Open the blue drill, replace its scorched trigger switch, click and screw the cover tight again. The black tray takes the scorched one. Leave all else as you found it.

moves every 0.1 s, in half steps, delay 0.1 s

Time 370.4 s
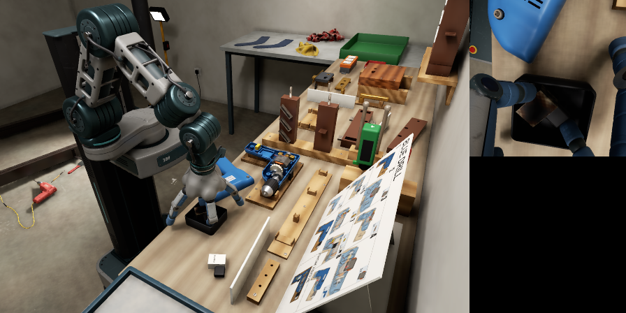C533 R481650408496599513533513407046t500469657i598500656m500534657r402500656e438537426

R500500500
hold
Rt500508497m500484494
R500498500t500499500m500499500
R500496500t500498500m500502500
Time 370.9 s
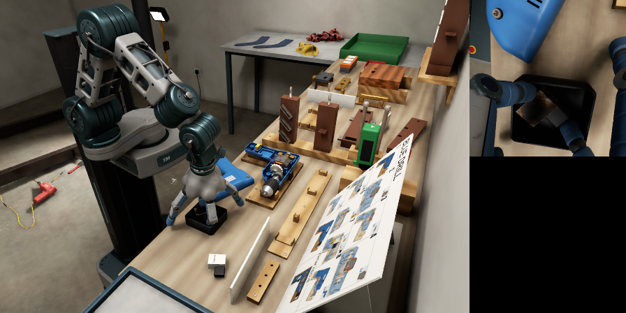C533 R481650408496599512533513407048t500468657i598500656m500535657r402500656e438537426

R500496500m500502500
R500490500
R500480500
R500464500t500498500i509500495m500499500r491500495
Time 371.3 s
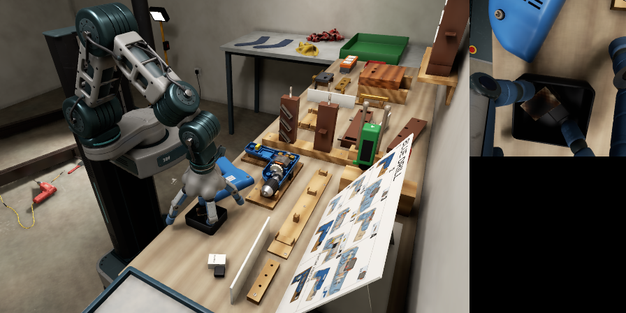C533 R481648408496599513533513407051t500467657i598500656m500537658r402500656e437536427

R500450500i516500490r485500491
R503452486t500497501i518500489r482500489
R511468459i517500489r486500490
R514484451i512500491r488500491
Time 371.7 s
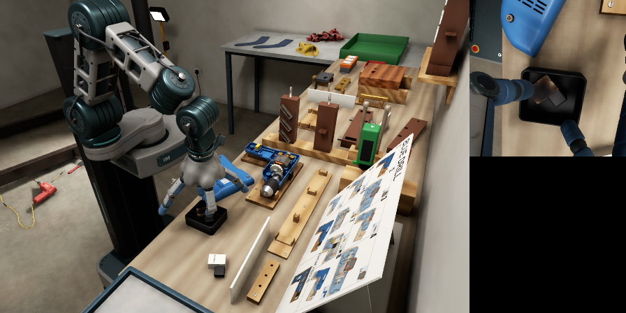C533 R481639406496599512533513407053t500464657i613500647m500536658r387500647e433533429

R508496471i508500494r491500493
hold
R500500502i502500498
Rr499500499
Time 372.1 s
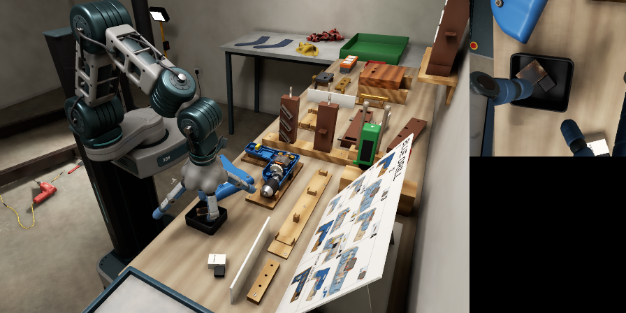C533 R483638401496599513533513407053t500464658i623500639m500536658r377500639e435535426

Rt500493500i498500502m500507500r503500502
Ri487500510r514500511
Rr515500511
Ri480500513r524500515
Ri476500513r525500513
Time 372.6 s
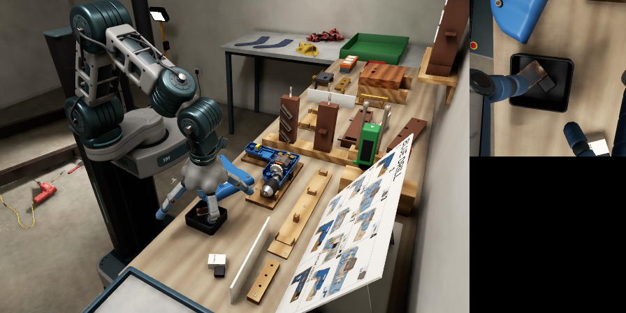C533 R483638401496599513533513407066t500457658i612500647m500542658r389500648e435534426

Ri478500511r525500511
Ri482500507r526500509
Ri487500504r527500507
Ri490500502r527500505
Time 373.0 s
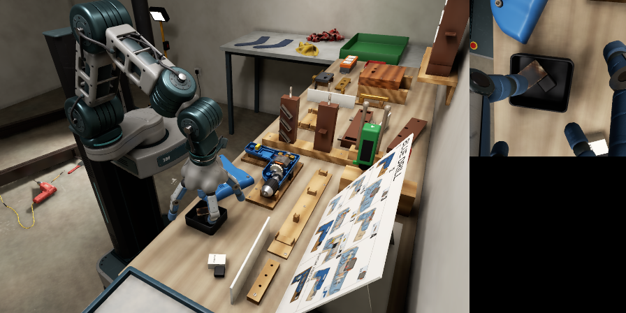C533 R483638401496599513533513407067t500457658i588500660m500543658r419500662e435534426

Ri490500501r527500503
Ri491500501r527500500
Ri491500500r527500498
Ri490500500r527500496
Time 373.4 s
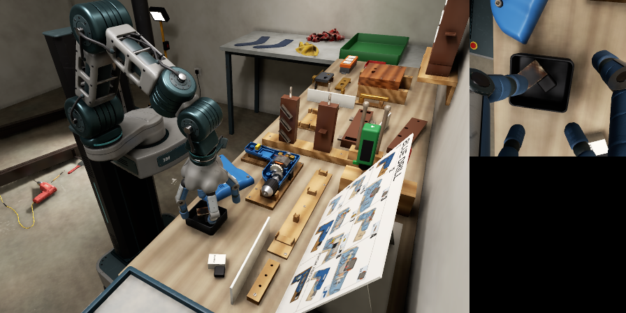C533 R483638401496599513533513407067t500457658i576500661m500543658r452500666e435534426

Ri491500500r526500494
R500498494500502500500i491500499r525500492
R503498486498506496500i491500499r524500490
R506498478498508494500i491500498r523500488
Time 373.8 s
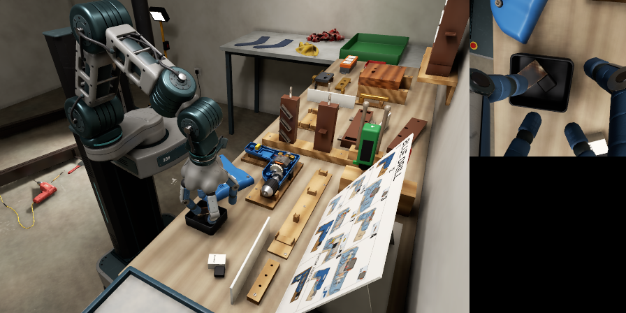C533 R483638401496599513533513406067t500457658i567500661m500543658r479500660e435535426

R506496472499510492500i492500498r522500486
R507494466499512488500i492500498r521500485
R507494462499512486500i493500498r519500483
R507494460499514486500r514500485
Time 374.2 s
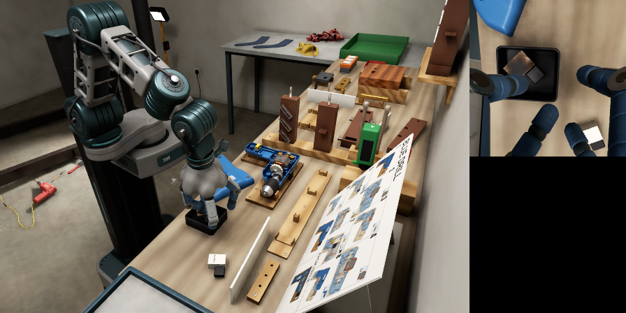C533 R485637394504599511526510404067t500457658i555500659m500543658r509500643e433535423

R509496461499514484500r509500488
R509496461499514482500r506500490
R507496460499514482500r504500491
R509496459499514482500r503500491
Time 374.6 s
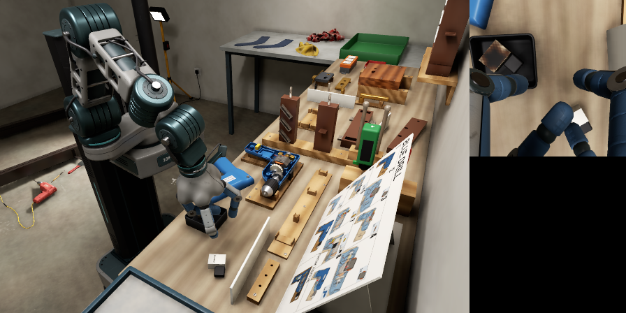C533 R487636386517598510517507402067t500457658i552500658m500543658r521500628e430536420

R509496459501516482500r502500492
R507498460501514482500r502500492
R507498462501514482500r501500491
R509498463501512484500r501500492
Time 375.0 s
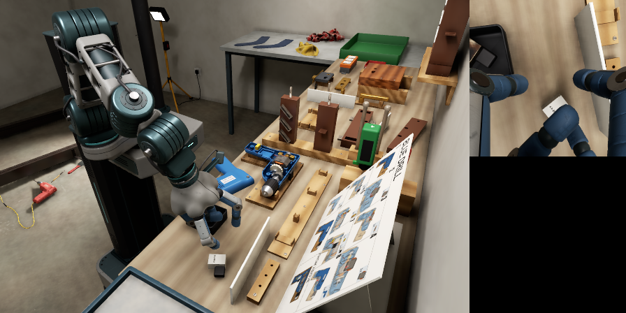C533 R488636378528596508508506401067t500457658i552500658m500543658r524500619e428537417

R509498465503512488500r500500492e490518479
R506500470503510490500r500500492e491516481
R504500474503508490500r500500492
R505500482501506492500r499500491
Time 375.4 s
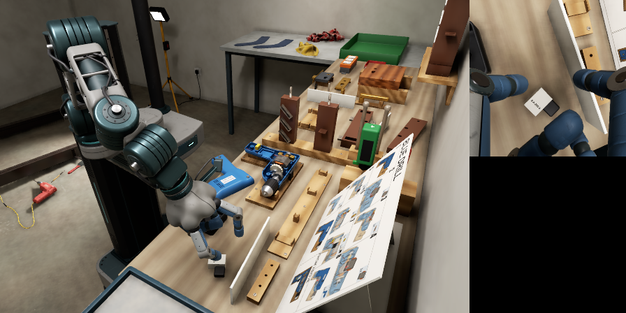C533 R490635370538592507500508400067t500457658i552500658m500543658r525500608e426540412

R503500490r499500492
hold
R500498502500500500500
R500500502
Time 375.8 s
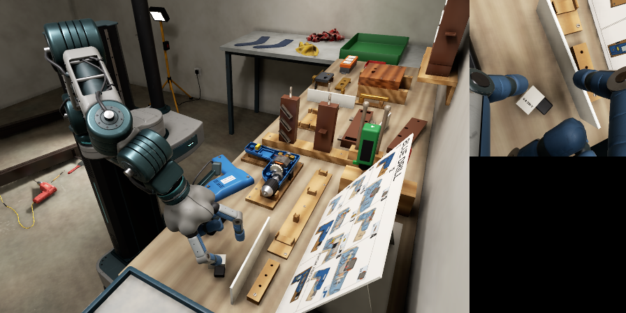C533 R491635369541591506498508400067t500457658i552500658m500543658r524500599e425541411

hold
R500500500
Ri485500501
Ri490500504
Ri476500494
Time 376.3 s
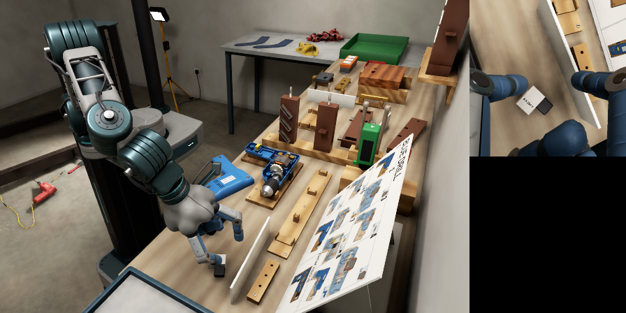C533 R491635369541591507498508400067t500457658i543500659m500543658r524500599e425541411

Ri476500493
Ri476500492
Ri478500489
Ri479500488
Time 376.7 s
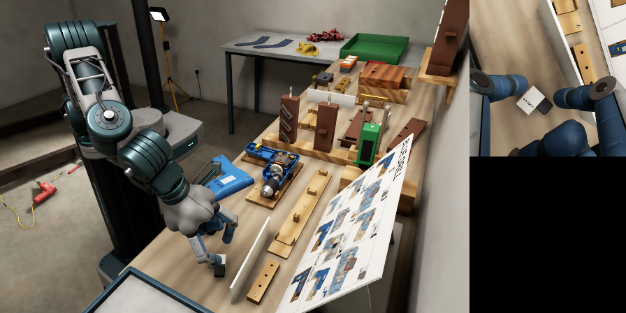C533 R491635369541591507498508400067t500457658i519500653m500543658r524500599e425541411

Ri480500486
Ri481500485
Ri483500483
Ri484500482
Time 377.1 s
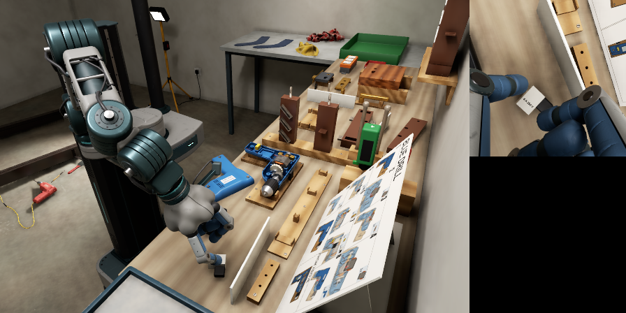C533 R491635369541591507498508400067t500457658i493500633m500543658r524500599e425541411

Ri486500481
Ri488500481
R500504500i490500481
R500518496i491500482
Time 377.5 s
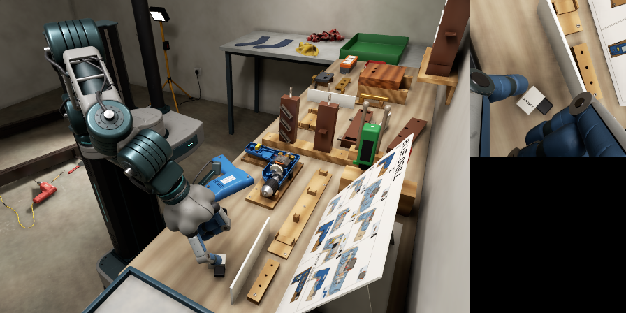C533 R491635369541591507498508400067t500457658i484500622m500543658r523500595e425541411

R500534494500502500500
R500550496i492500482
R500556502500502500500
R500550502
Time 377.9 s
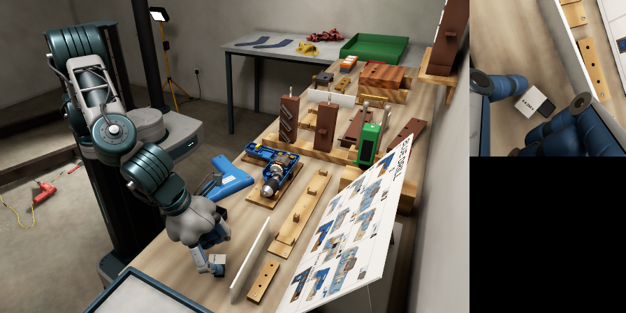C533 R491645368541591506497508400067t500457658i484500621m500543658r523500594e428544408

R502536500
R500528500
R500522502
R500516502
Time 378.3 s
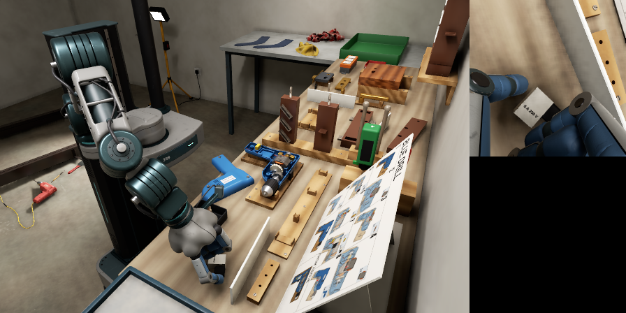C533 R491651368541591506497508400067t500457658i484500621m500543658r523500594e429547406

R500510500
hold
R500502500
hold
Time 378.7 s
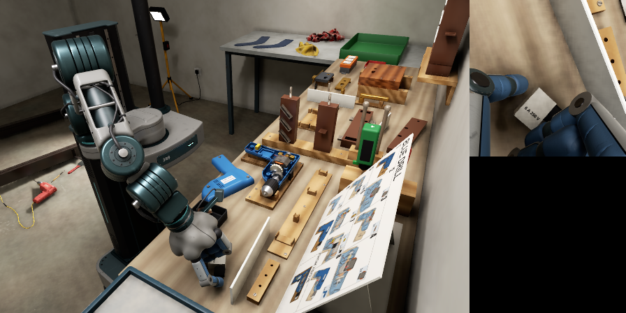C533 R491653368541591506497508400067t500457658i484500621m500543658r523500594e430547405

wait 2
Rt500513500m500490500
Rm500486501
Rm500486500
Rm500490499
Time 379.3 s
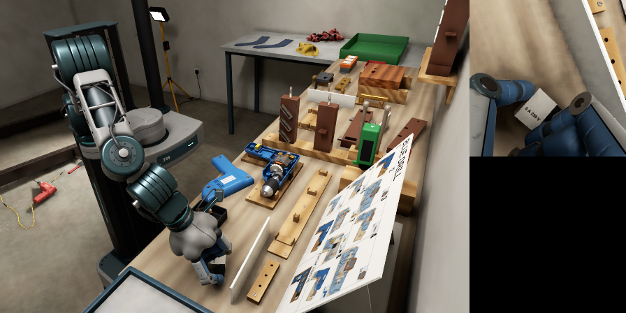C533 R491653368541591506497508400049t500467658i484500621m500535658r523500594e430547405

Rt500505499m500487497
Rt500508498m500485495
Rt500511496m500483493
Rt500514495
Rt500516494
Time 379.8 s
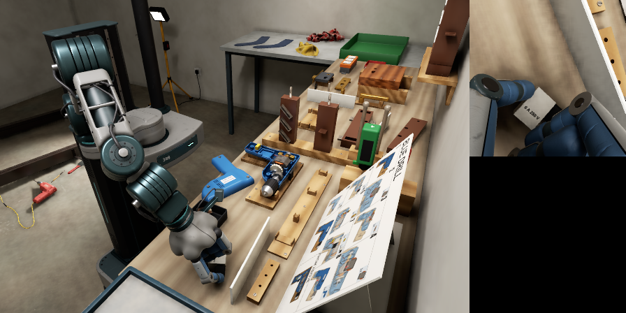C533 R491653368541591506497508400047t500467658i484500621m500533659r523500594e430547405

Rt500517493m500482493
hold
hold
hold
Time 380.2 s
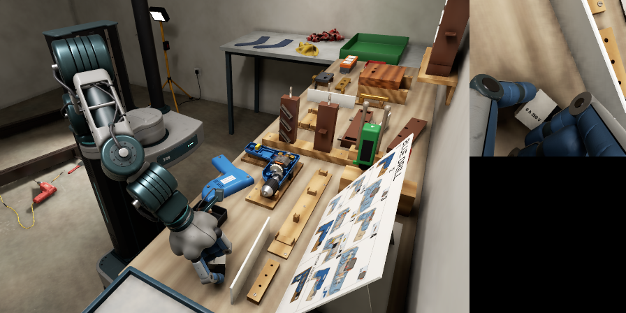C533 R491653368541591506497508400046t500469657i484500621m500535659r523500594e430547405

hold
R500498498
R500488498502502500500
R500476498
R500470500
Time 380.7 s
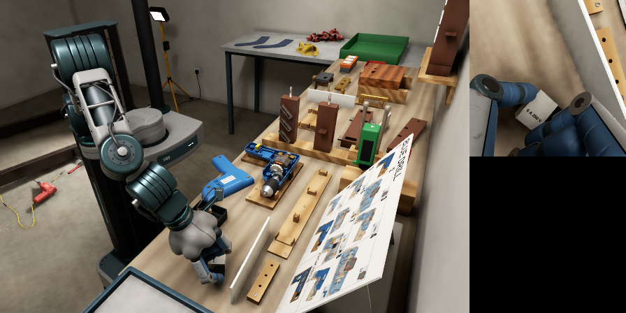C533 R491650368541591506496509400046t500470657i484500621m500535659r523500594e429546406

R500466500
R500456498500498500500
R500444496
R500446502500498500500
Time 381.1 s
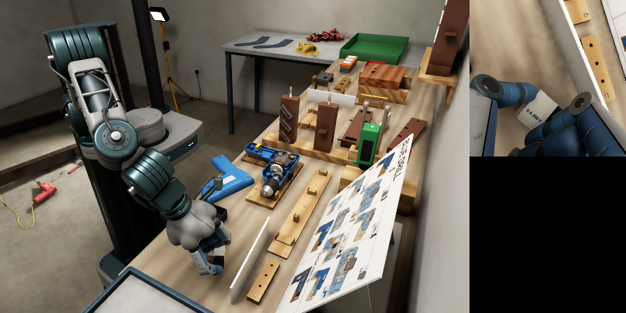C533 R491641368541591506497509400046t500470657i484500621m500535659r523500594e427542409

R501454512498498502500e486486525
R509462539492504505500e490472551
R517468571485510511500e498454580
R527474600479514514500e501452598
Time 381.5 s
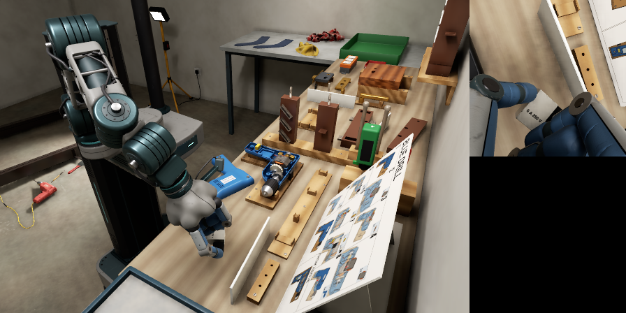C533 R493633375538593500494503400046t500470657i484500621m500536659r523500594e425536419

R532480615479516514500
R531484625481518513500
R533486629485518509500
R534490631492518503500
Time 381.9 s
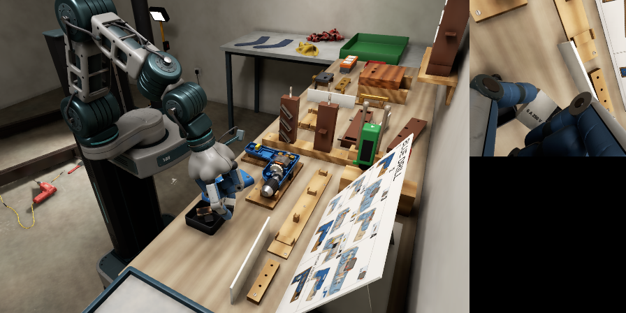C533 R499629400529594483482488402046t500470657i484500621m500536659r523500594e425529437

R535490629498518500500
R537494629504518496500
R539498629508516495500
R539502627511516493500
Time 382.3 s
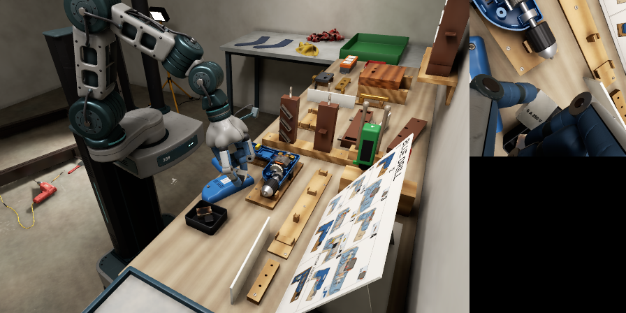C533 R507628427529594481469490405046t500470657i484500621m500536659r523500594e428527443

R541504625513514491500e532508526
R547510624513514491500e542510527
R547516620513514489500e556508524
R552522610511512489500e566506525
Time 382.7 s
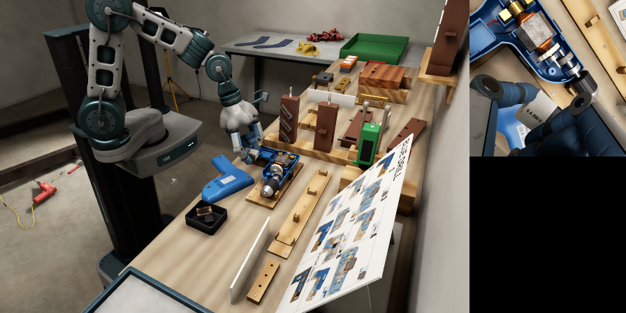C533 R516630453534593485459500409046t500470657i484500621m500536659r523500594e437529449

R551526596509512489500e568510533
R544524578507510490500
R534520559505508492500
R520512532502506494500
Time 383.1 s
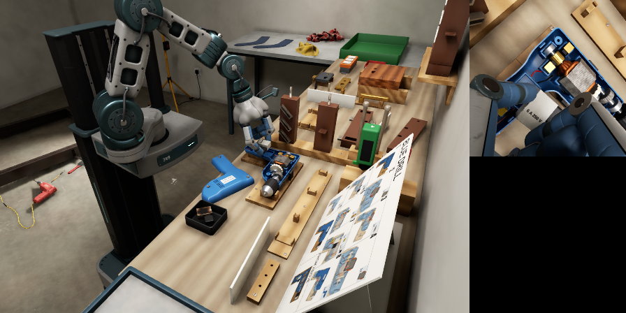C533 R525634469538592487453507412046t500470657i484500621m500536659r523500594e447531454

R507504511502502496500
hold
hold
hold
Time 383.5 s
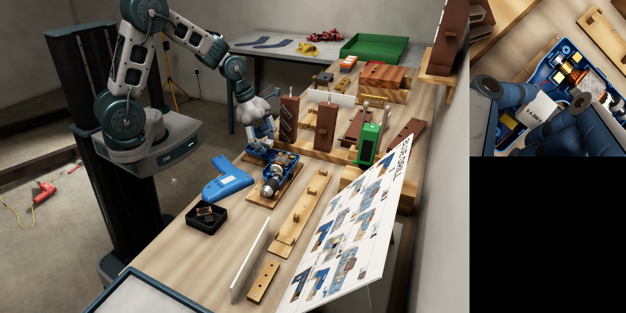C533 R527635471540591487452509413046t500470657i484500621m500536659r523500594e450532456

R502506500505500508500
R502512498509500519500
R504516496510500525500
R504516498512500523500
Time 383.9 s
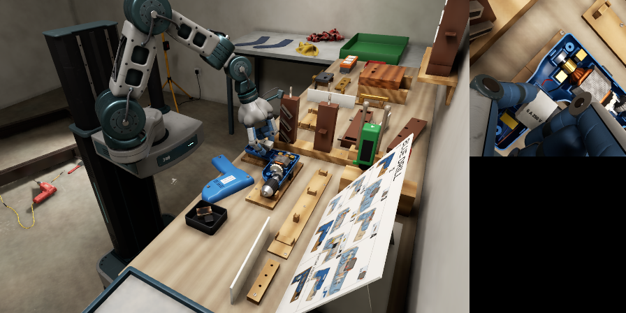C533 R527638471529595491451508413046t500470657i484500621m500536659r523500594e454533455

R504520498511500517500
R502522498507500513500
R504516500
R506506502
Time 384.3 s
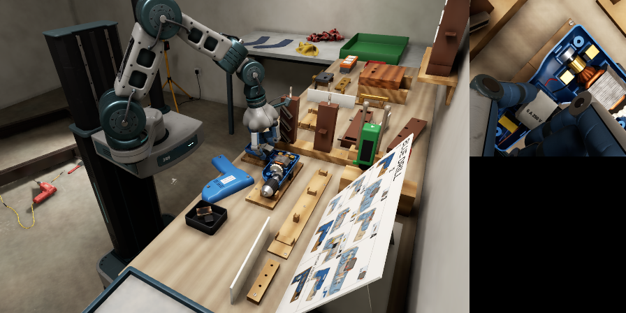C533 R527642471520598497450507414046t500470657i484500621m500536659r523500594e460535454

R506502502
R504500502498500498500
R502502502495500492500
R498504504491500483500
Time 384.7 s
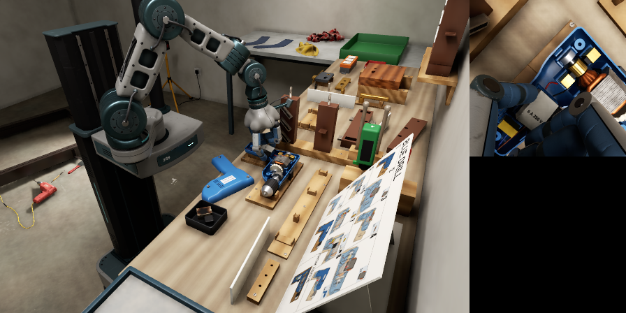C533 R528642471521598496450507414046t500471656i484500621m500537659r523500594e460535454

R496506504490500479500
R496506504488500479500
R496506504487500481500
R496506502489500483500
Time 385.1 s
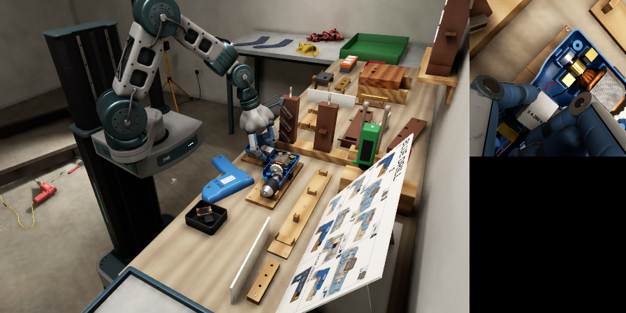C533 R528643472534593488451507413046t500472656i484500621m500537659r523500594e457534457

R496504500495500490500
R498502500
hold
hold
Rt500475500m500518500
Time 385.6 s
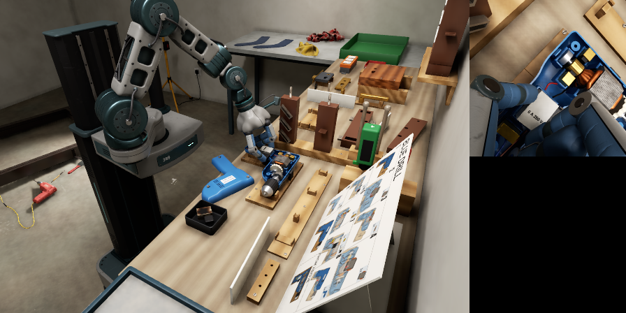C533 R527643472540590485451507413046t500472656i484500621m500537659r523500594e455535460

Rt500475499
Rt500475499m500518500
Rt500469499m500510500
Rt500491501m500501499
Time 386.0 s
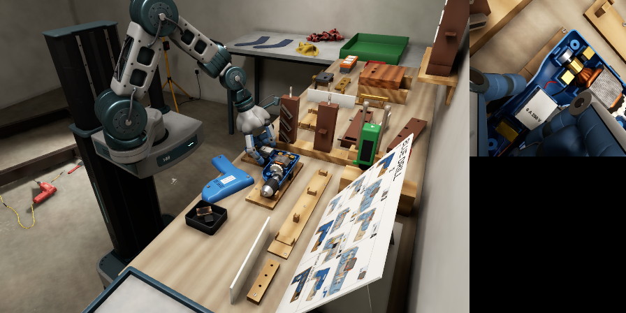C533 R527643472540590485451507413087t500447655i484500621m500553659r523500594e455535460

Rt500503502m500498499
Rt500510503m500497499
Rt500508502m500498499
hold
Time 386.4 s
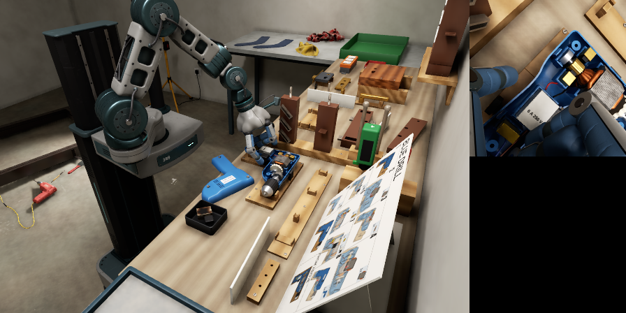C533 R527643472540590485451507413087t500446657i484500621m500552658r523500594e455535460

Rt500502500
hold
hold
R500486500t500494500i538500535m500506500r458500560
R500468500i615500534r379500562
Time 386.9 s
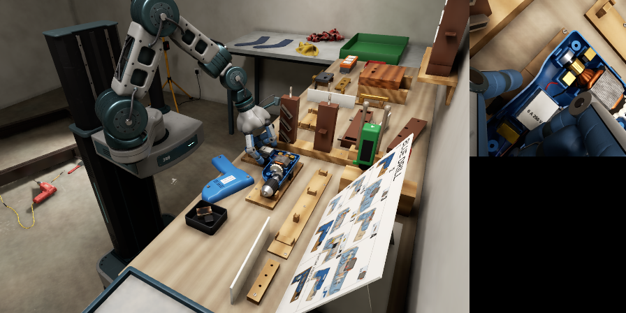C533 R527643472540590485451507413083t500449658i484500621m500551658r523500594e455535460

R500450500i627500518r357500541
R500440500i598500485r376500502
R490464501i543500481r402500474
R490482501497494508500i517500488r431500468
